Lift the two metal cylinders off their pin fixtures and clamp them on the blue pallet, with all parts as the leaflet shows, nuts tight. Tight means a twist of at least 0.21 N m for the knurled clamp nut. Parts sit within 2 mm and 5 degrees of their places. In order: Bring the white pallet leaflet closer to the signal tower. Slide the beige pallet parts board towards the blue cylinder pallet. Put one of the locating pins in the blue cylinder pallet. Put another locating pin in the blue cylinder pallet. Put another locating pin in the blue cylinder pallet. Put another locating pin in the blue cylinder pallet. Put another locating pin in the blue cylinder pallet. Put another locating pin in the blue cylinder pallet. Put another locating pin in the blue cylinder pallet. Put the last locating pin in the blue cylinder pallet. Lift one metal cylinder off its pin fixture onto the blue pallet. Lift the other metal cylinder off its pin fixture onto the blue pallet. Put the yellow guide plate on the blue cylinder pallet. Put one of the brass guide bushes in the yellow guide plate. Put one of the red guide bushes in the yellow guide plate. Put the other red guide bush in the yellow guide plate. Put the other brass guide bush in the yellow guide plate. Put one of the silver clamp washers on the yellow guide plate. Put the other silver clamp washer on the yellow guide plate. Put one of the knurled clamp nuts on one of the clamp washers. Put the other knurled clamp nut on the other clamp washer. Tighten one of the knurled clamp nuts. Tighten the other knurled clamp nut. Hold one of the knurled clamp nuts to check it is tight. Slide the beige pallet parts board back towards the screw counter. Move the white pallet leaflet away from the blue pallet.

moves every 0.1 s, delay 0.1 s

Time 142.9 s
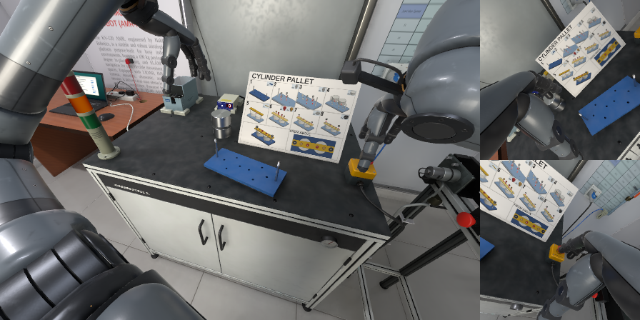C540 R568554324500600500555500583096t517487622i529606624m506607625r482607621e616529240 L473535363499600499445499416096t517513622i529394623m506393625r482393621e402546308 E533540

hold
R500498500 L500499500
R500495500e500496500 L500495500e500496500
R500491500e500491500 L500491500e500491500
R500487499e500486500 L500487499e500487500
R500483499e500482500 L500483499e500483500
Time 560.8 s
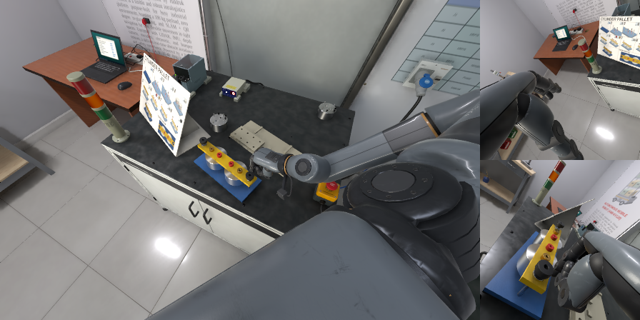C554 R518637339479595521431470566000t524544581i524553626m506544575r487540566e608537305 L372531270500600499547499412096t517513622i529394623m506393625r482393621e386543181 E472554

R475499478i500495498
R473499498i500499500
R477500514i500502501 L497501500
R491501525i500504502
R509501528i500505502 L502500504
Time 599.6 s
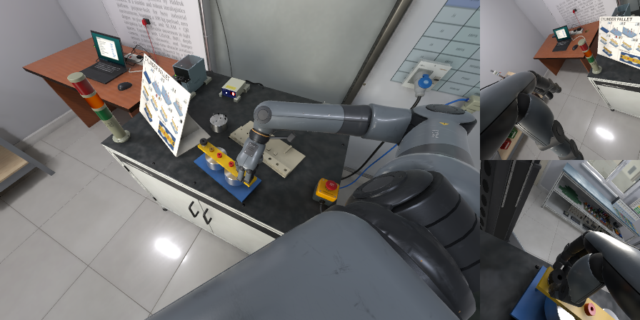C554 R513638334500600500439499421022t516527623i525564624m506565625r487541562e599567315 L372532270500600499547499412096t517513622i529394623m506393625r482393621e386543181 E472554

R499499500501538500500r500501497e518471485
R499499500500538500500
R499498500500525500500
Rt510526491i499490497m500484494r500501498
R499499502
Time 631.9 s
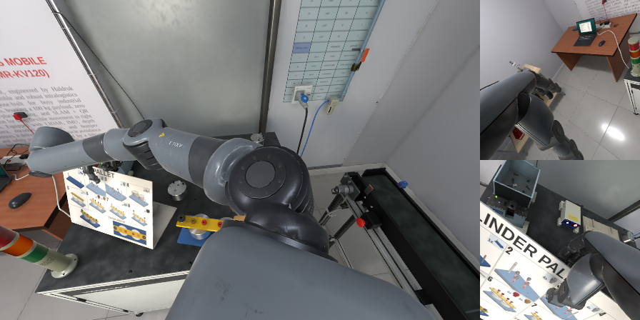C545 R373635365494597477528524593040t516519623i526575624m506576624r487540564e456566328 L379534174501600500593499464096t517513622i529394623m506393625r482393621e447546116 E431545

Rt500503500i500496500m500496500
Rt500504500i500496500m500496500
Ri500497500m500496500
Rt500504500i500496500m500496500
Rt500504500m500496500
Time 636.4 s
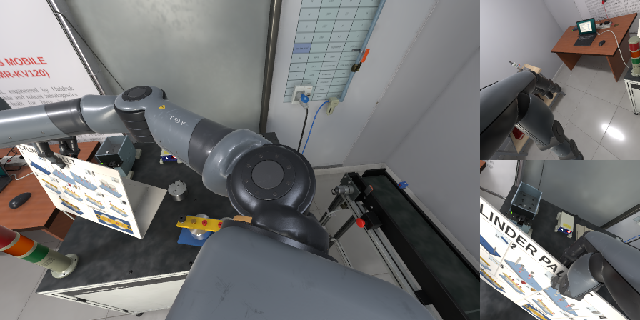C545 R369600350494597476524524594000t517537623i524551623m506550623r486543556e458550332 L380535174501600499593499464096t517513622i529394623m506393625r482393621e448546116 E431545

R504481502
R509487504500499500500
R514493507
R521497510500499500500
R526499513500498500500
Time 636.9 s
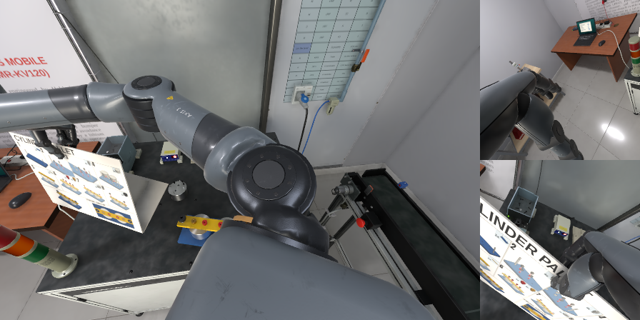C545 R373593353494597477523524594000t517537623i524551623m506550623r486543556e461547336 L380535174501600500593499464096t517513622i529394623m506393625r482393621e448546116 E431545

R530498515500497500500
R531499517499497499500t503524490m500491495
R531499520499498499500e529494519
R529499522499498500500
R528498524500498500500
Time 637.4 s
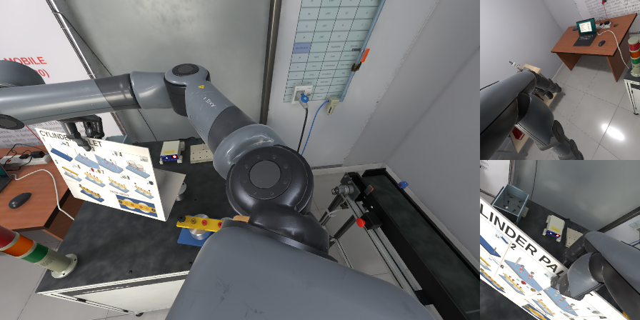C545 R389592362495597476519524595000t517537623i524551623m506550623r486543556e477545348 L379534174501600500593499464096t517513622i529394623m506393625r482393621e448546115 E431545

R528499525500498499500
R529499526500497499500
R529499525499497500500
R529498523499498500500
R530499520500498499500
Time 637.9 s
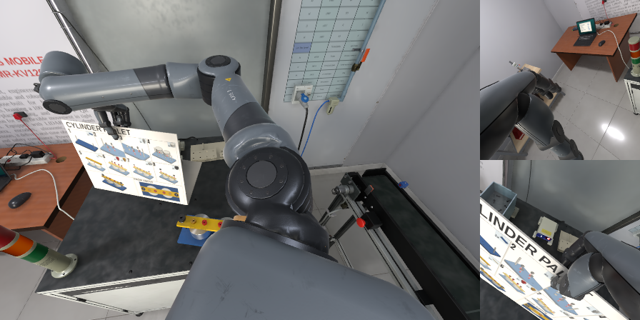C545 R403592374496597476514524596000t517537623i524551623m506550623r486543556e493543355 L380534174501600500593499464096t517513622i529394623m506393625r482393621e448546115 E431545

R532499518500498499500
R533498516500497500500
R535498515500497500500e535488502
R535499514499497500500e534487500
R535499514499498500500
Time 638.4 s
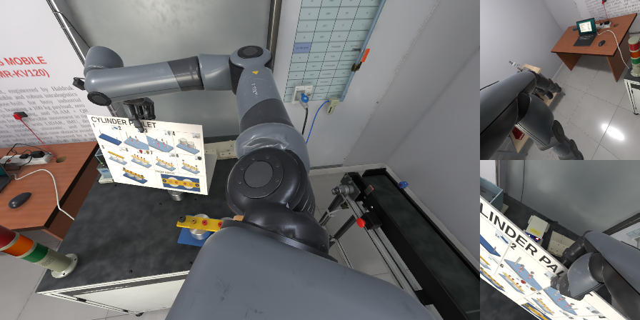C545 R422593384497597476510524597000t517537623i524551623m506550623r486543556e510540357 L380535174501600499593499464096t517513622i529394623m506393625r482393621e448546115 E431545

R535499514500498500500
R535499512500497499500
R535498509500497499500
R536498506500497500500
R538499505
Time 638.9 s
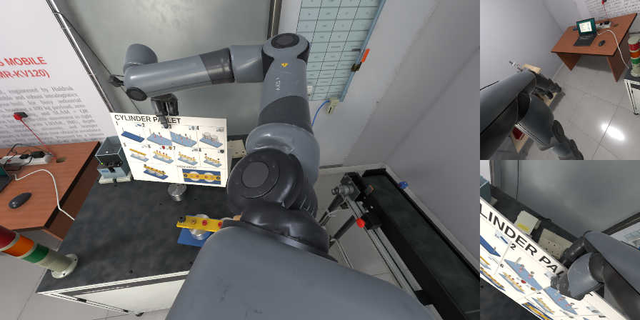C545 R440593390499597476505524597000t517537623i524551623m506550623r486543556e527534355 L380535174501600499593499464096t517513622i529394623m506393625r482393621e448546115 E431545

R538499505499498500500
R538499505499497499500
R537498506500497499500
R537499506500497500500i499488494
R537499505499497500500
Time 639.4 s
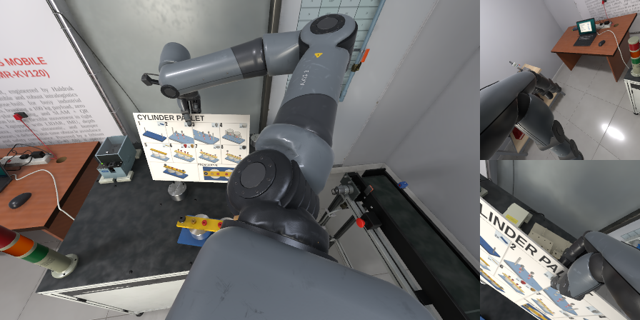C545 R461593393500597476500524597000t517537623i524551623m506550623r486543556e543526347 L380535174501600499593499464096t517513622i529394623m506393625r482393621e448546115 E431545

R537498505499497500500e524491481
R537499506500498500500
R537499506500498500500
R538499506500497499500
R537498505500497499500
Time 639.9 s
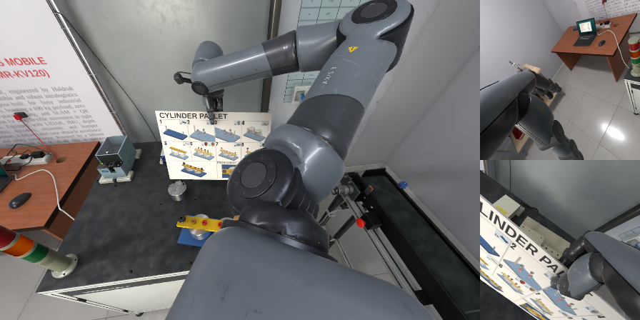C545 R481593396501597475495525597000t517537623i524551623m506550623r486543556e555520336 L380535174501600499593499464096t517513622i529394623m506393625r482393621e448546115 E431545

R535499505500498500500
R532499505500498500500
R528499504500498500500
R523499503500498500500
R517503502
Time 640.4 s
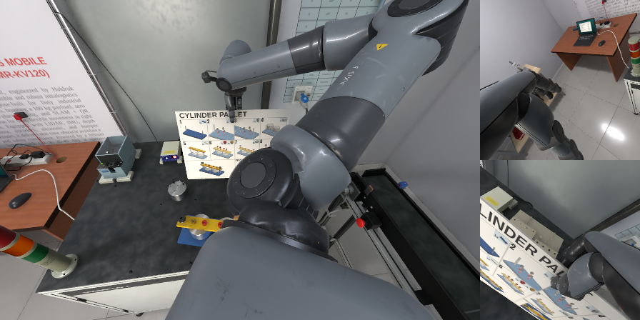C545 R497593399502597476491524597000t517537623i524551623m506550623r486543556e563516326 L380535174501600499593499464096t517513622i529394623m506393625r482393621e448546115 E431545

R512507502
R506514501
R502520500
R500528499500499500500e496504508
R500532500e495505510
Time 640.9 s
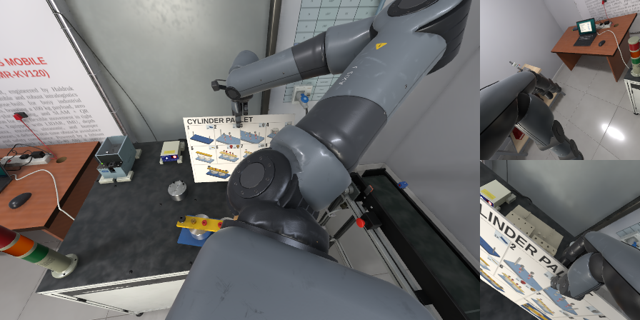C545 R502599400502597476490524596000t517537623i524551623m506550623r486543556e563516325 L380535174501600499593499464096t517513622i529394623m506393625r482393621e448546116 E431545

R500535499500500500500
R501536499
R500536499
R500534499
R500529499
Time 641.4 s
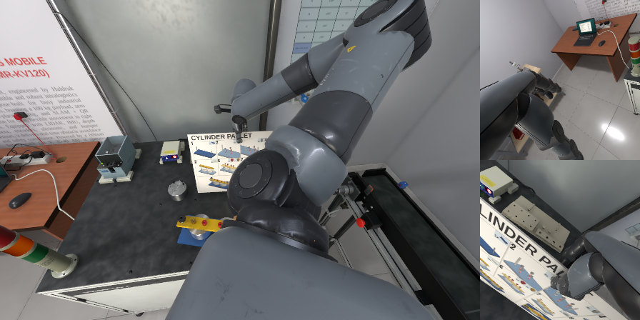C545 R502620400503597476489525596000t517537623i524551623m506550623r486543556e558518332 L380535174501600499593499464096t517513622i529394623m506393625r482393621e448546115 E431545

R500523500
R500512500
R500503499
R500499499
hold
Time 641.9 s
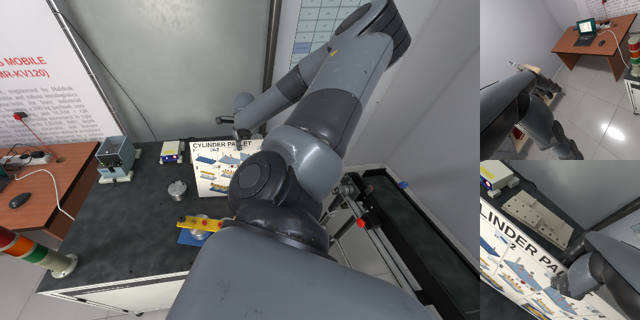C545 R502629400503597476490524596000t517537623i524551623m506550623r486543556e555521337 L380535174501600499593499464096t517513622i529394623m506393625r482393621e448546115 E431545

hold
hold
R500504504500501500500
R500509509
R499510515500502500500
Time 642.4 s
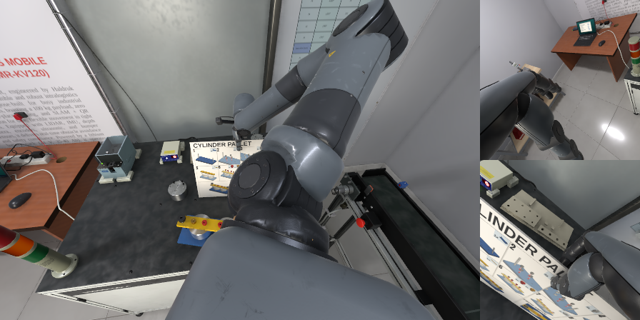C545 R502630401502597476490524597000t517537623i524551623m506550623r486543556e554521338 L380535174501600499593499464096t517513622i529394623m506393625r482393621e448546116 E431545

R499512517
R499513517499501500500
R499513515499502500500
R500511511
R500507510
